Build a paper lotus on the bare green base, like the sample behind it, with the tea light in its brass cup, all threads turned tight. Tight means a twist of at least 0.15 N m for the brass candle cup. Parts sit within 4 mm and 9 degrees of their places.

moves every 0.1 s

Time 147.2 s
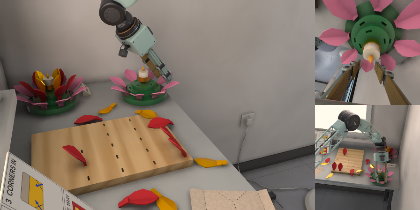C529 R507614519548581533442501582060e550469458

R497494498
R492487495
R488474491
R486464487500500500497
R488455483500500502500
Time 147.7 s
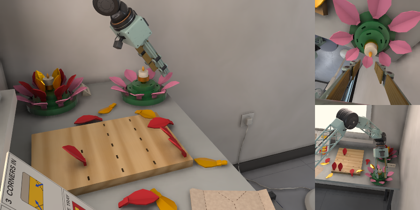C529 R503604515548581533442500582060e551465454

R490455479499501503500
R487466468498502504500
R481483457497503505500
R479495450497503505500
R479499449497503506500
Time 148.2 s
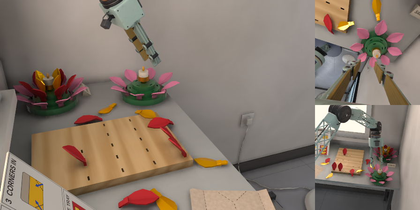C529 R494589496541586529445498583057e556454443

R478502448496503507500
R479502448495503507500
R479501449495503507500
R478501449495503507500
R478501449495503507500
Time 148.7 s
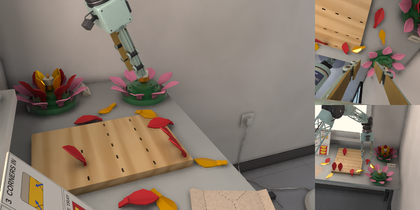C529 R483589467531592523449496586057e556451430

R478501448495503508500
R478501448495504508500
R478501449495503507500
R478501449494503507500
R478501448494503508500
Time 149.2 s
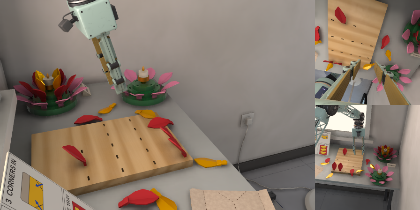C529 R471589439521597515455496589057e556449418

R478501449495503508500
R478501448495503507500
R479501448494503507500
R478502448494503507500
R478507450494503507500
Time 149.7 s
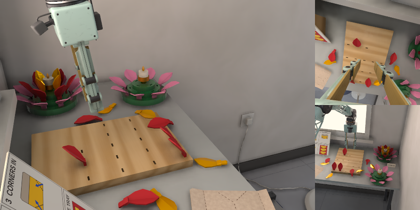C529 R460589411509599507460497592057e556449406

R479514452495503507500
R484526461495503506500
R488534471496502505500
R492530485497501504500
R497520492
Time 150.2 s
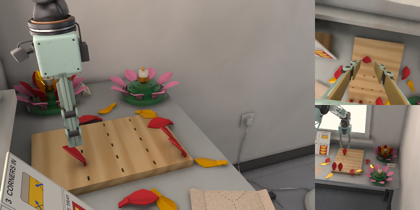C529 R452602392502600502464499593057e551455398

R499510498498500502500
hold
hold
hold
hold
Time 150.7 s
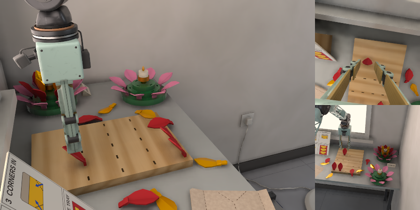C529 R452604391500600500464500593057e551455399

hold
hold
R500505500
R501510499
R501516499
R500518500
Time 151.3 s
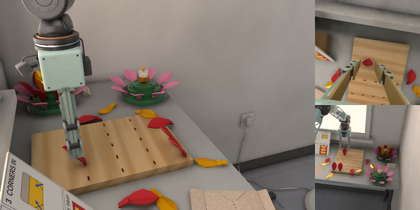C529 R452609391500600500464500593057e550457398

R500516500
R500510500
R500504500
hold
hold
R500499500500500500490
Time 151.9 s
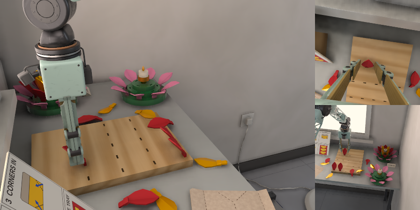C529 R452613391500600500464500593057e548459398

hold
hold
hold
hold
R501496500
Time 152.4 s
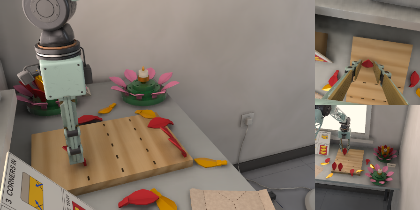C529 R452613391500600500464500593047e548459398

R501490500
R500484500
R499481500
R500483500
R500486500
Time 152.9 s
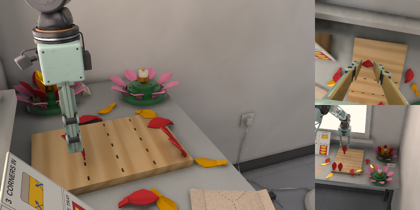C529 R452604391500600500464500593047e551455399

R499493500
R500498500
hold
hold
hold
R501493502500499500500
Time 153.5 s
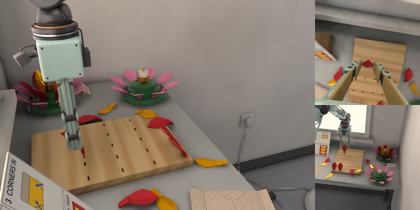C529 R452603391500600500464500593047e551454399

R502485505500497500500
R506476513500492500500
R510473521500487500500
R514479529499484500500
R517492533499482499500
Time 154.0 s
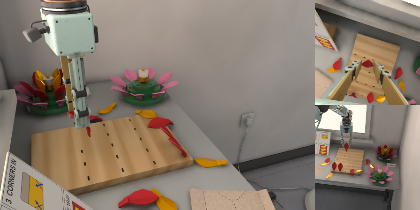C529 R457592400499600500447500585047e558446404

R517500534500481499500
R517500535501481499500
R517499535501482499500
R517501535500482499500
R518500534500482499500
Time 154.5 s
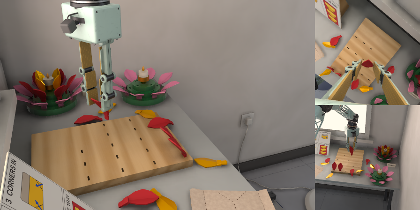C529 R465592417500600499423500564047e564441415

R517500534501482499500
R517499534501482499500
R517500535501482499500
R517500535501481499500
R517500534501481500500
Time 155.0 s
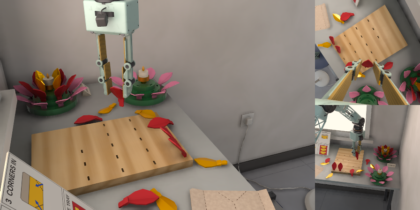C529 R475592439500600499404501529047e569437425

R517500534500482500500
R517500535500482499500
R517500535501482499500
R517500534501482499500
R517500534501482500500
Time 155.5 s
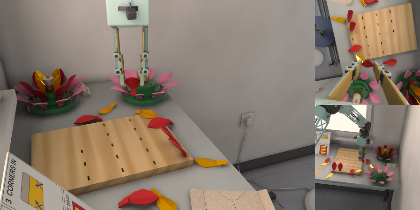C529 R484592458501600498400501493047e574435435

R517501535501482500500
R518499534500482499500
R517499534500481499500
R517500535501481500500
R517500534501482500500
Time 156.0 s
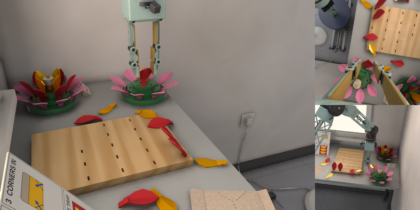C529 R494592477501600498409500458047e579434446

R517500534501482499500
R516502533501483499500
R513513526500486500500
R509524518500490500500
R504526509501495499500
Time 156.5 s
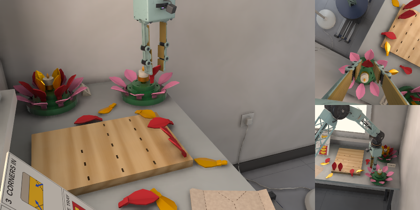C529 R501597493501600497425499434047e580436455

R501518502
R500509499
hold
hold
hold
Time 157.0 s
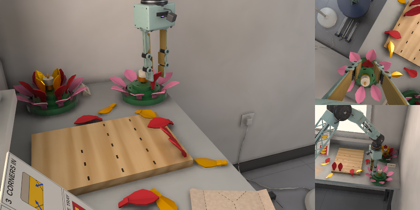C529 R501602493502600498426500433047e578438456

hold
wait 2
R500502500
R499505500
R499506500
R500506500
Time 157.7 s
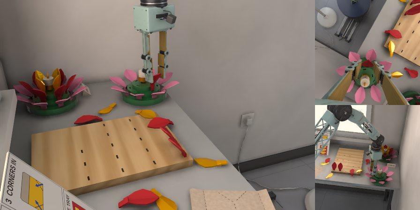C529 R501604493502600498426500433047e577439457

R501507500
R500508500
R500507500
R500505500
R500503500
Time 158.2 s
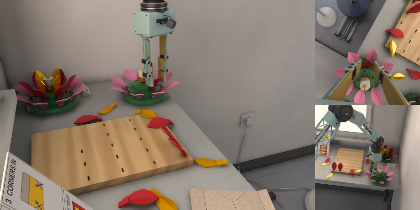C529 R501608493502600498426500433047e575441457

hold
hold
R500500500500499500507
hold
hold
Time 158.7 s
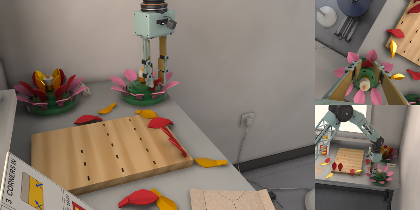C529 R501608493502600498426500433052e575441458

hold
hold
hold
R499493500
R499484500500501500500
R500473496500502501500
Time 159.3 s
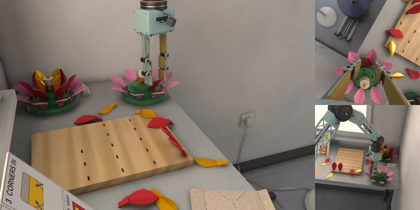C529 R501604493502600498426500433054e577439457

R500468490500505501500
R499478478500511500500
R498493467500516500500
R498501461500518501500
R500499461500518501500
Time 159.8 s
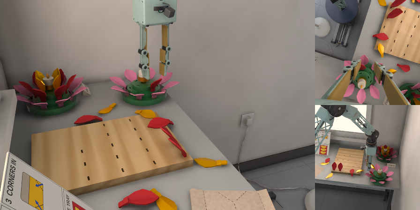C529 R501595480499600499412499452054e582432447

R499500461499518501500
R498500461498518501500
R499500461498518501500
R499500461498518501500
R499500461498517501500
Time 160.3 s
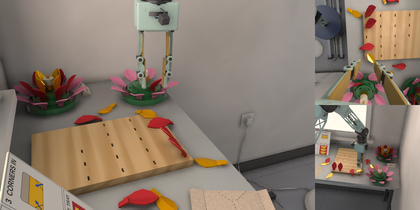C529 R500596458497600499401497485054e583428435

R499499462498518502500
R499500461497518502500
R499500461497518501500
R499501461497518501500
R498500462497517501500
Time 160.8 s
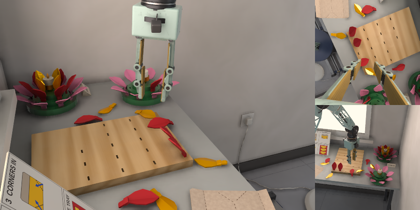C529 R500596436493600499402494520054e585425424

R499499462497517501500
R499500461497518501503
R499500461497518501500
R499500462497518501500
R499500461497518502500
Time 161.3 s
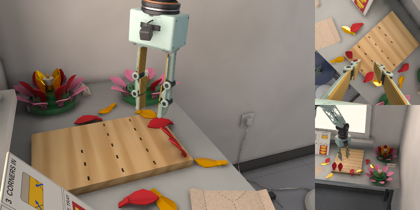C529 R499595415491600499415493553054e586423412

R499500461497517502500
R498500461497517501500
R498500461496518501500
R499500461496518501500
R499500462496518501500
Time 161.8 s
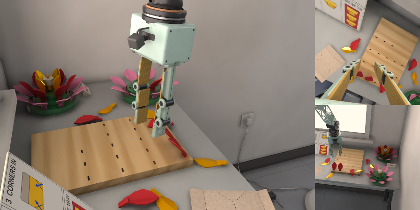C529 R499595393487599499439493579057e587423401

R499502461496518501500
R499505462496517502500
R499516463496517502500
R499527466496517501500
R499537473496514501500
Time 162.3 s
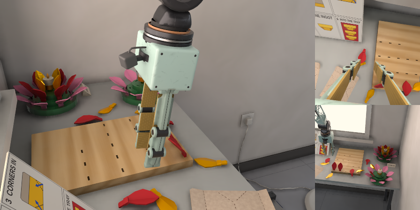C529 R499602373484599499469496595057e584426389

R500539481497510501500
R499531489497506501500
R499520494498503501500
R501508498
hold
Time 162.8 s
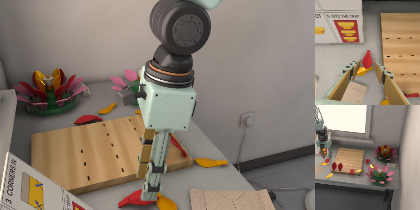C529 R498616367483599498481499598057e575434384

hold
hold
hold
hold
hold
R499504500
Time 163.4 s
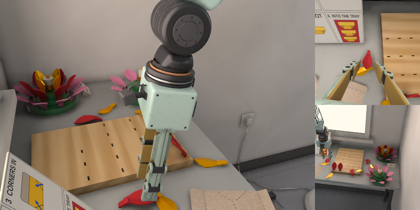C529 R499616367483598497480499598057e575433384

R498510500
R497516499
R497517499
R498515499
R498509500
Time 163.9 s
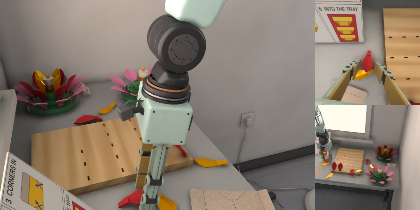C529 R497624366483599497480499598057e569438382

R499504500
hold
hold
R500500500500500500490
hold
hold
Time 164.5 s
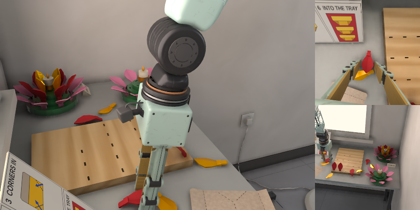C529 R497625366483598497480499598057e569439382

hold
hold
hold
R500499500
R500496500
R500491500
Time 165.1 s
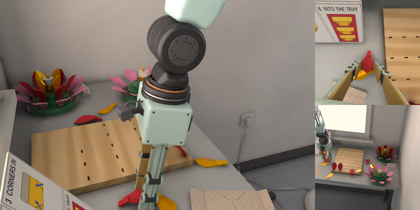C529 R497624366483598497480499598047e569439382

R500484500
R500479500
R500480500
R500487500
hold
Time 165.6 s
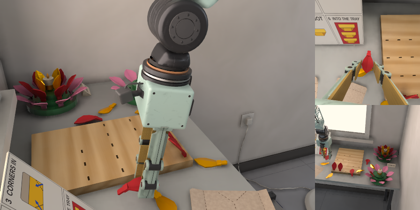C529 R497615366483598497480499598047e575433384

hold
R499500499
hold
R500500500
hold
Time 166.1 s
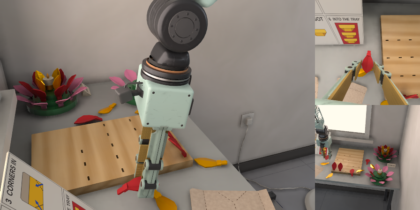C529 R497615366483599497480499598047e575433384

hold
R500500501
hold
hold
hold
R500494501
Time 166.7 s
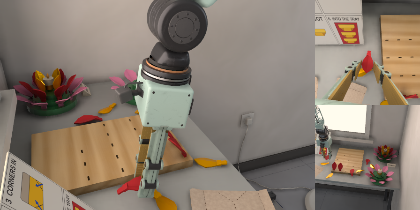C529 R497615367483599497480499598047e575433384

R500485504500500499500
R501471508500500498500
R501461512500500497500
R502456521501500495500
R501460530502500493500
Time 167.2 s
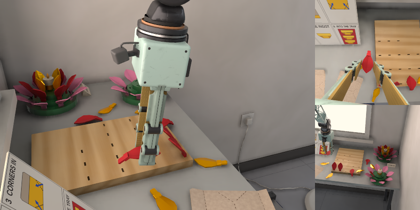C529 R497596374488599498480499598047e585425390

R502470540502500490500
R503480548502500489500
R503492553503500489500
R503498555503500489500
R503501556504500488500
